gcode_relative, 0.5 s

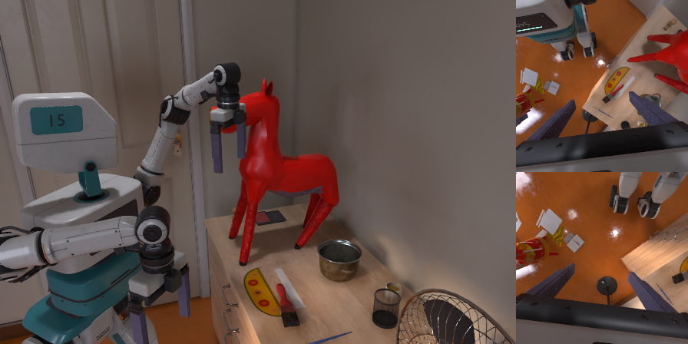R 516 -241 321, 0 0 -100, 0 100 0, 128. L 406 241 534, 0 0 -100, 0 100 0, 128. Camera 1031 -807 980, -42 83 -37, 89 45 -1

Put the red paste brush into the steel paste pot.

T2 G91 G1 X22.3 Y-0.6 Z-33.9 A3.1 B-4.3 C5.6 S128.0
